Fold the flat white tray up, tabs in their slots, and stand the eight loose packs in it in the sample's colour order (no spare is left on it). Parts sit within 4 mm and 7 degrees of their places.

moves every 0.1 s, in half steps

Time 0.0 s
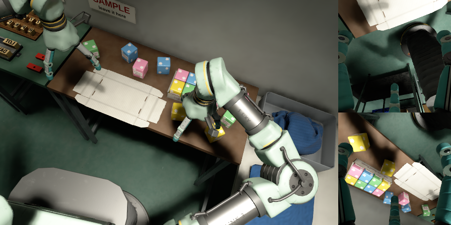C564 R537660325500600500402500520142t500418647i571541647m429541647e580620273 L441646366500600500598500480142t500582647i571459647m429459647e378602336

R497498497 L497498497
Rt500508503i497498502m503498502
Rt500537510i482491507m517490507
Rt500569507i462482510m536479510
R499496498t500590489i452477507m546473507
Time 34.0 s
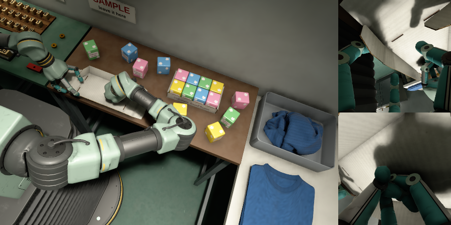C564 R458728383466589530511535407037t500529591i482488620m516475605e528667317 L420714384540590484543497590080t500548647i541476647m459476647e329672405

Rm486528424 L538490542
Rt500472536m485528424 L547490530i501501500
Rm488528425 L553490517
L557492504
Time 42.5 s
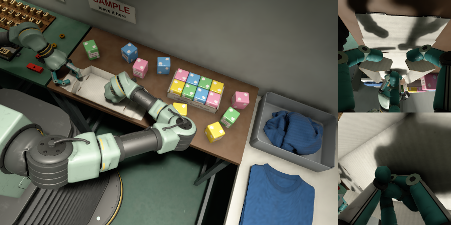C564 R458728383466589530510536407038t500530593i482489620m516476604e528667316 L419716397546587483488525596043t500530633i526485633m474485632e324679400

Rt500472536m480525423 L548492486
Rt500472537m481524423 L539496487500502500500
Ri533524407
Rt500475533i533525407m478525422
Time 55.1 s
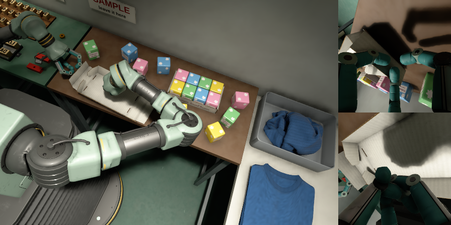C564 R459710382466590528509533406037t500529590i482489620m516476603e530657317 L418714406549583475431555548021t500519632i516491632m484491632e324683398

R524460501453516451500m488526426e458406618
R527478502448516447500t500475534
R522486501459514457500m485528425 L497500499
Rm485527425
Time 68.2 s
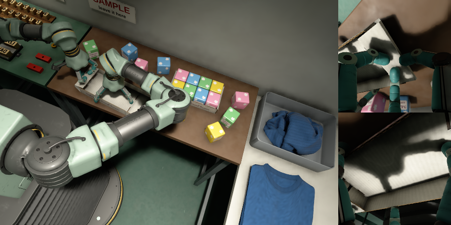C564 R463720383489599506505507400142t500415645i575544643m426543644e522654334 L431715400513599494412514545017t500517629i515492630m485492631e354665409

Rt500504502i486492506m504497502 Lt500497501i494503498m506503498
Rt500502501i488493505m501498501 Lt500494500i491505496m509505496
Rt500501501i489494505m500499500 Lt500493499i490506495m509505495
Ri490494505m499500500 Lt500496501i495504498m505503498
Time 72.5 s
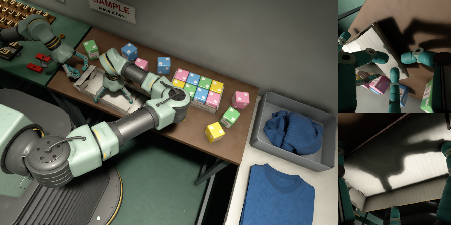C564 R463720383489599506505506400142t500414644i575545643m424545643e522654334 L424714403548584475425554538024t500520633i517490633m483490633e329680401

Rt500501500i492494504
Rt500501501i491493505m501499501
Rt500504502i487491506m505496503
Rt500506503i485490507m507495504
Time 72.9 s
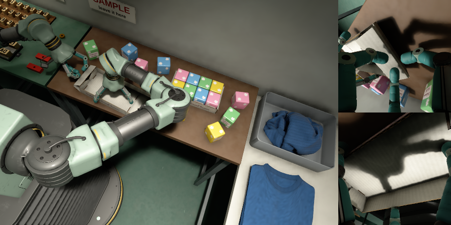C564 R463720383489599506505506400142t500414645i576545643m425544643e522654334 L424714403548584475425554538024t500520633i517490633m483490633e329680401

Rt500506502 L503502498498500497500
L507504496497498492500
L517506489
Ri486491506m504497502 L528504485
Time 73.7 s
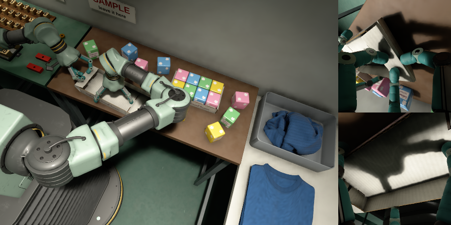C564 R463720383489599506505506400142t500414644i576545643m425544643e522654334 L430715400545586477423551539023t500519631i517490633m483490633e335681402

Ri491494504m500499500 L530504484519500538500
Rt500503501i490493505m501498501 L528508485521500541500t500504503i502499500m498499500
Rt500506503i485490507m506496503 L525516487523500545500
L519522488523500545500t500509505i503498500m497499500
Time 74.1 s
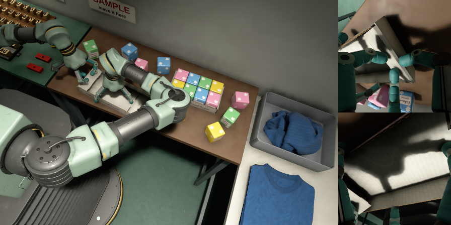C564 R463720383489599506505507400142t500415645i576544643m426543644e522654334 L433715398527595486415531543023t500517628i518489633m482489633e347673407

Rt500505502 L515532490522500543500t500510506i502499500
Rm504497502 L512538493519500542500t500512508i502499500
L510544494516500537500t500513510i501500500
L508546495515500531500t500509510i498501500m501501500
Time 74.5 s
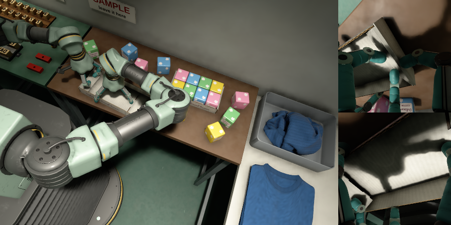C564 R463720383489599506505507400142t500415645i576544643m427543644e522654334 L435717397507600496411508545027t500518624i520488633m480488633e360665409

L504546495511500521500t500505508i494504497m506504497
L501546497t500498506i487508491m513508491
L499542498t500494506i482511486m519511486
Rt500503501i486491506m501499501 L499536498t500494507i484509487m516509487
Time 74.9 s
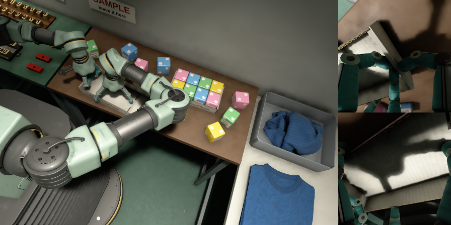C564 R462720383489599506504506400142t500416645i576544643m427543644e522654334 L434719398500600500410500544008t500515618i509494626m491494626e365663409

Rt500502501i488492506m499499500 L501530497t500495510i490506494m510506494
L499528498499500503500
Rm500498501 L498524497500500504500
Rt500502501i488493505 L497522495501500506500t500495510i491508494m509508493
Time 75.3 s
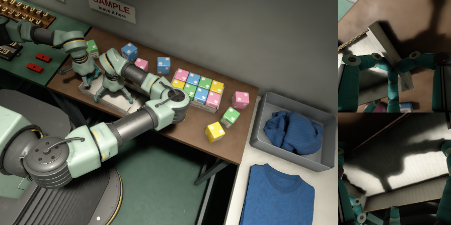C564 R462720383489599506504506400142t500415644i576544643m425544644e522654334 L433719398500600500411500545006t500513618i507493626m493493627e364663409

Rt500501501i489493505m500499500 Li491509493m509509492
Ri490494505
Ri491494505m499500500 Lt500495508i490510491m510510490
Rt500503501m501499500
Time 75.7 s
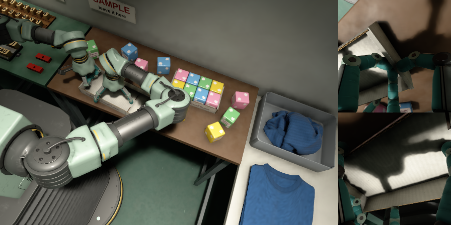C564 R463720383489599506505506400142t500414644i576544643m424544643e522654334 L433719398499600501411499545006t500512619i507492627m494492627e365662409

Ri490493505m502498501
Rt500502501i491493504m501498501
Rt500503501i489493505m501498501
Rt500504502i487491506m503497502
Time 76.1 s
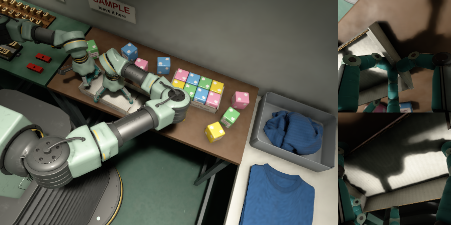C564 R463720383489599506505507400142t500415644i576544643m425543643e522654334 L433719398499600501411499545005t500512619i507492627m494492627e365662409

Rt500505502m505497502 L499526494
Rt500504502m504497502
Rm502498501 L499522494
L499518494t500494506i490509491m511509490
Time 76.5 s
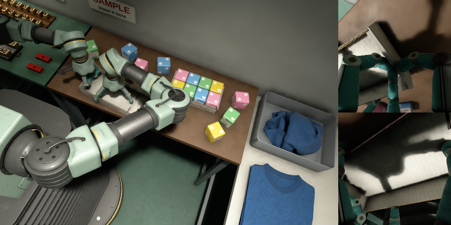C564 R463720383489599506504507400142t500415645i576544643m426543644e522654334 L433719398499600501411499545005t500512619i507492627m494492627e365662409

Rt500503501i488492505m501499501 Lt500498509i494507495m507507494
Ri489492505m501499501 Lt500504511i503502501m497502500
Rt500502501m500499501 Lt500508512i510497505m490497505
Ri490492505 Lt500509512i512496505m488496505
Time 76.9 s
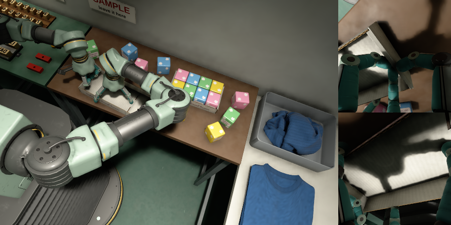C564 R463720383489599506505506400142t500414644i576544643m425544643e522654334 L433719398499600501411499545011t500512620i511491630m489491630e365661409

Lt500511514i512497505m488497505
Rt500502501i491493505 Lt500512515i509498503m491499502
Rt500501500i492494504m501499500 Lt500514517m494500501
Rm500499500 Lt500512514i500501500m501501500
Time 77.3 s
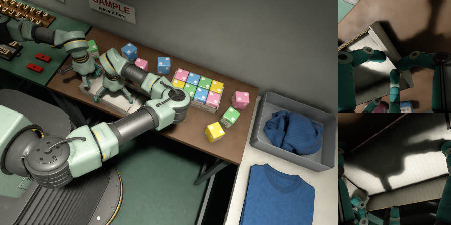C564 R463720383489599506505507400142t500414644i576544643m425544643e522654334 L433718398499600501411498545025t500514622i521488634m479488633e365661409

Ri493495504 Lt500508511i493504497m507504497
Rt500504502i490493505m503498502 Lt500504508i488506493m512507493
Rt500506503i486491506m506496503 Lt500500507i485508490m515508490
Lt500501508i490506493m510506493
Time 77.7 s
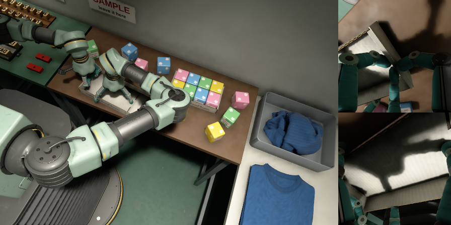C564 R463720383489599506505506400142t500415645i576544643m425543644e522654334 L433719398498600501411498545010t500513620i511493628m489493628e365661409

Rt500504502i487491506m505497502 Lt500503510i496503498m504503498
Rm503498501 Lt500504511i500502501m500502501
Rt500503501i488491505m502498501 Lt500505511i502501502m498501502
Rt500503501i489492505m500499501 L497518495t500504509i503501502
L496512498497500499500t500505508i505499502m495499502
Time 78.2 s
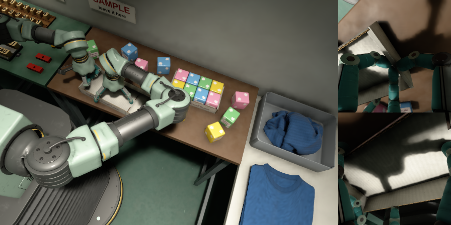C564 R463720383489599506505507400142t500415644i576544643m425544643e522654334 L433718398499600501411498545009t500512620i510492629m490492629e365661409

Rm502498501 L493508500t500511511i510496503m489496503
Rt500502501i490492505m502498501 L490508499496500500500t500513511i512495503m488495503
Rt500501501i490493505m501499501 L487510499494498506500t500514512i511495503m489495503
Rt500503501i489493505m501499501 L486514497487494513500t500516512i510496502m490496502
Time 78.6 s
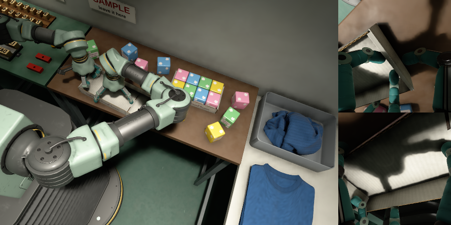C564 R463720383489599506505506400142t500414644i575544643m424544643e522654334 L432720398498600499411498545034t500524631i522487632m478486632e364662409

Ri488492506m504498502 L488506496482490516500t500509504i509496501m491497501
Rm504498501 L489500490476484522500t500504501m492498500
Rt500502501i489492505 L488496489471482525500t500503500m492497501
Rt500502501i488492505m503498501 L487492487467482526500i500499500
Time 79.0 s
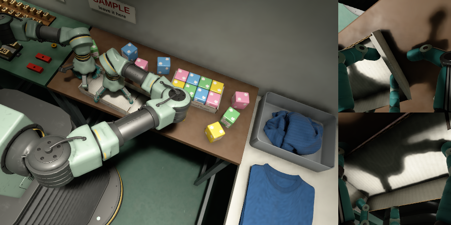C564 R463720383489599506505506400142t500415644i575544643m426543643e522654334 L430720397487598487408493539051t500531633i529483633m469482633e367661409

Rt500505502i485491506m504497503 L489486486464486525500t500504503i502499503m493498504
L489482490465492520500i502499504m495499505
Rm505497503 L492478495468496517500t500504504i504498506m494499507
L494476499472500513500t500504504m497500506
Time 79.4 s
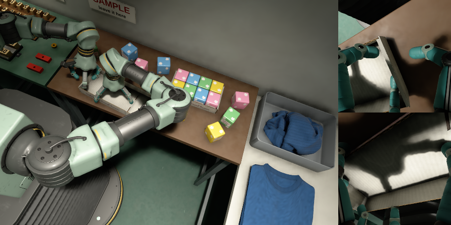C564 R463720383489599506505506400142t500416645i575545643m425544644e522654334 L429717395478593469407490536062t500536637i532481638m461478640e371659408

Rt500504502i486491506m505497502 L495476503478502509500t500504505i504498506m497500507
Rt500502501i488492505m503498501 L497478507481502507500t500504504m499501505
Ri489492505m502498501 L498482508487502506500t500503504i502499504m500502505
Rt500502501m501499501 L499488506490504504500i501499502m502503503
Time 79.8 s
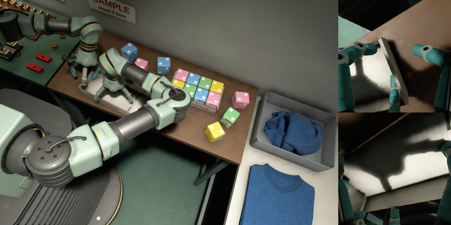C564 R463720383489599506505506400142t500415645i575545643m425544643e522654334 L428714395474588461408490538071t500541643i536479644m458476647e374656408

Ri488492506m503498502 L497494502t500502502m504504501
Lm505505500
Rm503498502 Lm505505498
Rt500502501i489493505m502498501 Lm506506498
Rt500501501i490493505m501499501 L497498499500500500500m506506497
Ri491494504m500499500 Lm506507498
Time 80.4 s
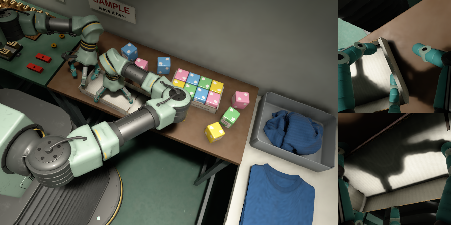C564 R463720383489599506505506400142t500414644i575544643m424544643e522654334 L428714396473587459409491540070t500542644i537479644m462476646e375656408

Rt500501500 Lm506507497
Rt500501500i492494504m500499500 L496498500499504498500
Ri491494504 L493498504499514491500m505507498
Rt500504502i488492506m504497503 L491500508499522487500m505507498
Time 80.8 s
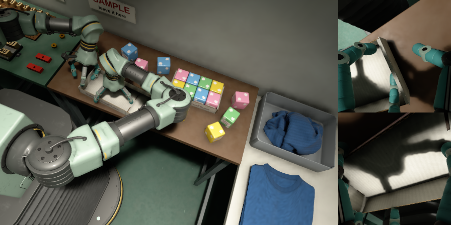C564 R463720383489599506505506400142t500414644i575544643m424544643e522654334 L428714396474588460410493543069t500542644i537479644m463478644e375656408

Rt500506502i486491506m507496503 L490504511502522485500
L492506510506518487500m504508498
Rm506496503 L494508506510510489500m504508498
L498510504512504493500
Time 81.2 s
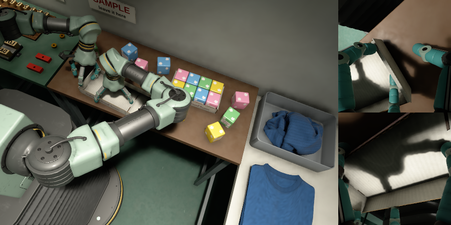C564 R463720383489599506505506400142t500417645i575544643m426543644e522654334 L427715397476590463414497551068t500542644i537479644m465478644e372655409

L497512502514500492500
L496514500515500493500m502508499
L494518499515500493500
Rt500503502i487492506m504497502 L493518500516500495500i497500501
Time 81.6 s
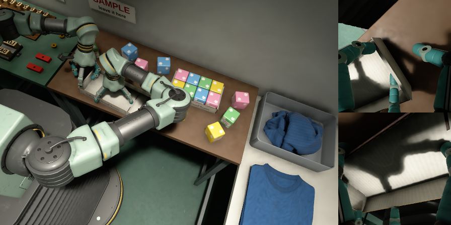C564 R463720383490599506505506400142t500416645i575544644m426544644e522654335 L428716397479592468414498551068t500542644i539479642m466479644e371656409

Rt500501501i489493505m502498501 L493518500m501507499
Rt500501501i490494505m501499501 L493518500i496500503m500507499
Rt500501500i491494504m500499500 Li495501503
Rt500501500i492494504 Li494500504
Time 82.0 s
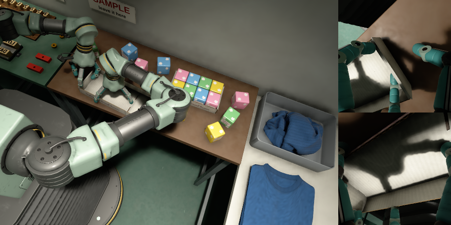C564 R463720383490599506505506400142t500415644i575544644m425544643e522654335 L428715397480593470414498551068t500542644i539479642m465480644e370656409

Rm500499500 Li494500504m499506499
Rt500501501i491494504
Rt500504502i488492505m504497502 Li493500504
Rt500505502i486491506m506496503 Lm499506499
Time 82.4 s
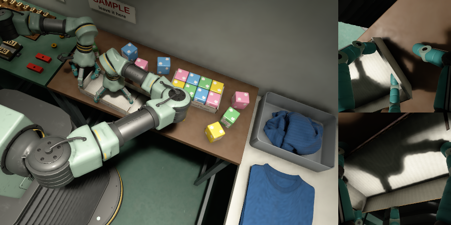C564 R463720383490599506505506400142t500415645i574544644m425543643e522654335 L428715397480593469414499551068t500542644i538479643m464480644e370656409

hold
Rt500503501i492495504m503498502 L494516501506498501500i493499504
R498510497t500499500i499499501m499500500 L498506501499496506500m499505500
R498508497t500498499i501501499m498501499 L503496498495494508500t500498500i494501501m502502500
R498506497t500497498i502501498m497501498 L508486495503490505500t500495499i492503498m507504498
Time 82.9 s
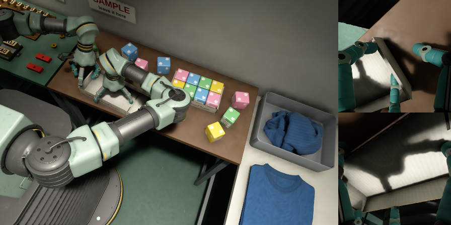C564 R463720383489599506505506400142t500414644i575544643m425544643e522654334 L428715397479592466413498550067t500542645i537480646m464480644e371656409

R500504496t500496497i503502497m496502497 L513474490512488497500t500490498i486506495m513507496
R500500496t500491495i506503496m494503495 L511462488522490486500t500484495i479512491m521512492
R500498496t500490494i510505493m491505494 L508454490528492478500t500486496m518511493
R500494496i511505492m494503496 L503452493533496477500t500485494i482511490m520513490
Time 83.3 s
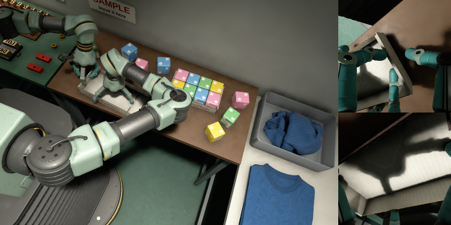C564 R463720383487599506505507400142t500406639i580547639m419547638e523654333 L430711396483595472411498546030t500526640i518490638m481487639e369655410

R498492497i510504492 L504452495531500478500t500493497i490505492m512508491
R497488499i503501499 L507456496523506483500t500487489i486507481m514509481
R497482499i499499501 L512462493511522484500t500515499i506496500m494497500
R499468498i498499502 L516474492503546479500t500509497m491494504e497492502
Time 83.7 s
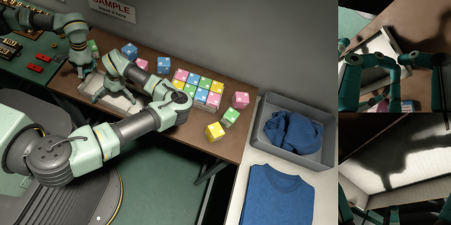C564 R463719383486599507505508400142t500402637i587550635m415549636e523654332 L431705396493599485412500547005t500517633i507497626m493498626e366652411

R498446497 L521482489499572472500t500502500e494498501
R499420494 L525490487498590466500t500492498e491504501
R499400484501500502500 L529494486498600463500e491504501
R502396458505500508500 L531498485502602461500
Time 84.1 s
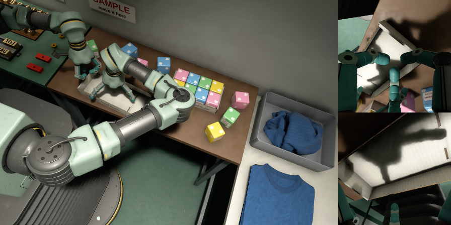C564 R463710382485599507505508400142t500402637i585549636m415549636e524649332 L435703394502599486438512577020t500519633i515491632m484491632e365652411

R508398429508500516500 L531498485504602462500
R511404397512500523500 L533500484509602461500
R514406376513498528500 L534498483511602460500
R517408365514498529500 L536498482512602459500
